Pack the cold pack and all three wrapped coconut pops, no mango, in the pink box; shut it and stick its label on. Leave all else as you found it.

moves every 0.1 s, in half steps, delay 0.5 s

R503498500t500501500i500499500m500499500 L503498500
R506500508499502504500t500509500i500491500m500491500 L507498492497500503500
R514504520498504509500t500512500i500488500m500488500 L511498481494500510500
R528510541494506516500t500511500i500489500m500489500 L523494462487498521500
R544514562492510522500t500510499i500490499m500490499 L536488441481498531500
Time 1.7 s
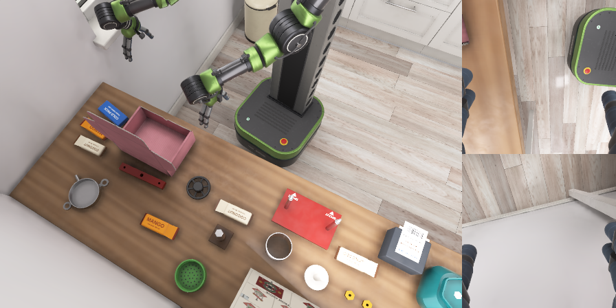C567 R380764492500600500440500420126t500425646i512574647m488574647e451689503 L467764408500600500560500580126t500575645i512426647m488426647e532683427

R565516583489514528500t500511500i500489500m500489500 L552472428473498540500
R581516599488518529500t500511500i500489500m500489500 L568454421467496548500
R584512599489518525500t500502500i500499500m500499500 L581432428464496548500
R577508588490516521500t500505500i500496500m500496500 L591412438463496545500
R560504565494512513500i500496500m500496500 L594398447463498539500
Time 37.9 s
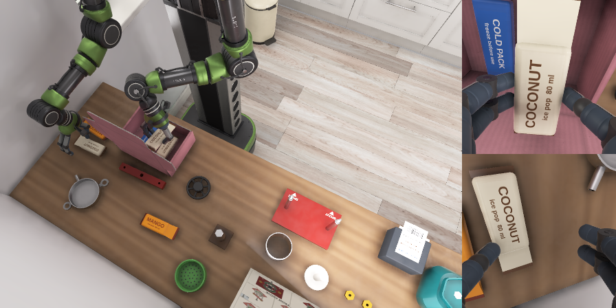C567 R328774379484595473457468415080t500451645i512548647m488548647e374698452 L413758377479596483587510452043t500530645i512470646m488470646e493700419

hold
hold
R503498500 L502500501
hold
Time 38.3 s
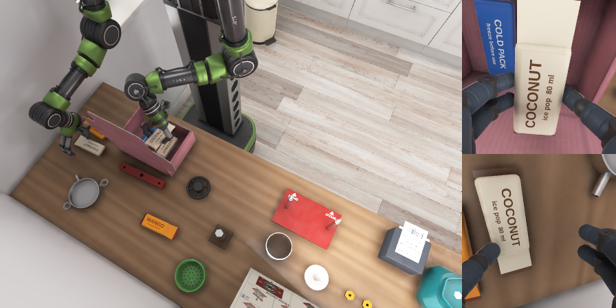C567 R329775378484595473459469414080t500451645i512548647m488548647e374698451 L413758377479596484587511452043t500530645i512470646m488470646e493700419

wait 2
R498508506508500497500t500497500i500503500m500503500 L498518496504500493500
R496518510516500490500 L497540492507500485500
R494530513529500482500 L491572486514500475500
R492538512538500477500 L488592484518500470500
R493538508538500477500 L489596485514500475500
R496534505533500481500 L492584491510500482500
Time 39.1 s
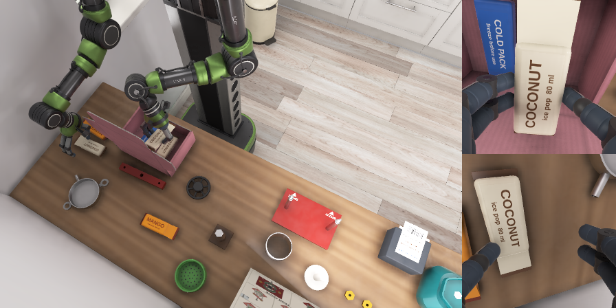C567 R329775378484595473459469414080t500451645i512548647m488548647e374698451 L413759377479596484587511452043t500530645i512470646m488470646e493700419

R500530503522500487500 L500562497
R502528504 L503540503
R505524504 L505522504
R503518503
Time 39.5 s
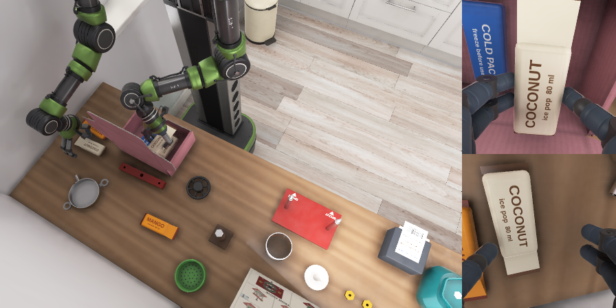C567 R328779380491598485458483411085t500448645i512551647m488550647e369695443 L412768375489599490588505452043t500530645i512470646m488470646e484700416

hold
R500504500
hold
hold
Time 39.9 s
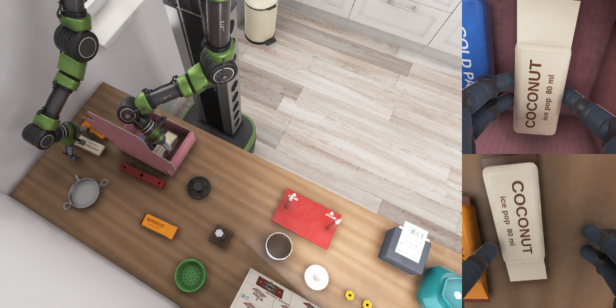C567 R328785381500600500457500410085t500448645i512551647m488550647e361689431 L411779374497600494588500452043t500530645i512470646m488470646e476700414

hold
hold
L502498501
Rt500509500i500493500m500492500 Lt500495499i500504499m500504499
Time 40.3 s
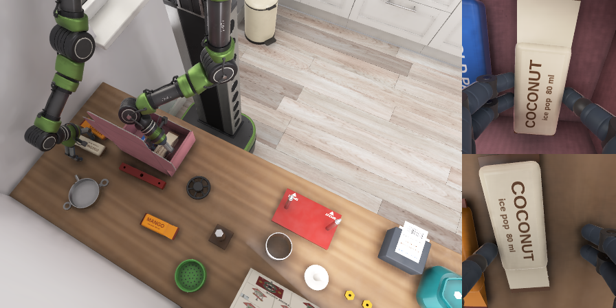C567 R328787381500600500457500410085t500448645i512551647m488550647e359687428 L412781374497600494588500452043t500530645i512470646m488470646e476700414

Rt500512500i500489500m500489500 Lt500501500i500501500m500501500
Rt500512500i500489500m500489500 Lt500502500i500499500m500499500
Rt500512500i500489500m500488500 Lt500502500i500497500m500497500
Rt500512500i500488500m500488500 Lt500503500i500496500m500496500
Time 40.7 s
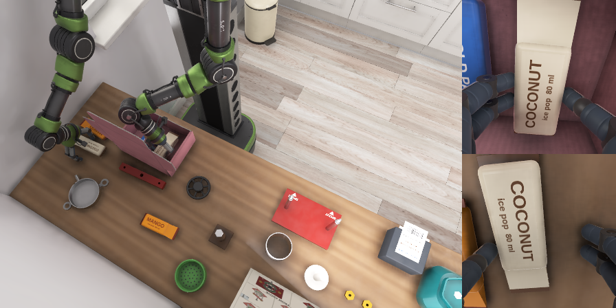C567 R328787381500600500457500410085t500448645i512551647m488550647e359687428 L412781374497600494588500452043t500530645i512470646m488470646e476700414

Rt500507500i500493500m500493500 Lt500506500i500494500m500494500
Rt500504499i500496499m500497499
Rt500508499i500494499m500494499
Rt500511497i500492498m500491498
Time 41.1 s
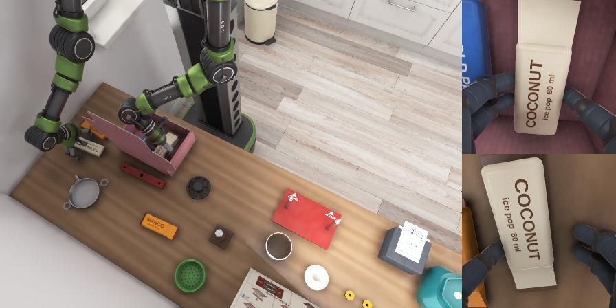C567 R328787381500600500457500410066t500458645i512542647m488541647e359687428 L412781374497600494588500452046t500532645i512469646m488469646e476700414

Rt500510498 Li500499500
R502494501t500510498i500492499m500489498 L502494501
R502484501497500500500 L502484501
R499470507493504505500 L505464504497500503500
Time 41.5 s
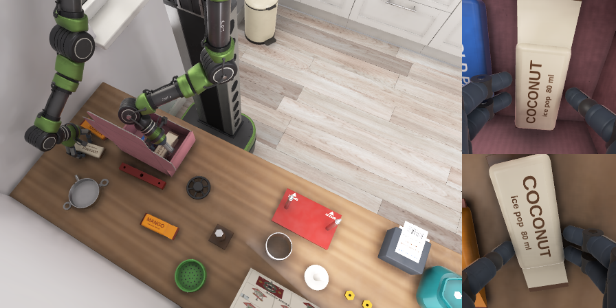C567 R328787381500600500457500410048t500468645i512532647m488533647e359687428 L412781374497600494588500452056t500537645i512464646m488464646e476700414

R497456519486510509500t500510498 L508440507496500507500
R493448539480522517500 L519420509494500510500
R486444565470536522500 L537408506491502516500
R481448589464550529500 L564410497489502519500
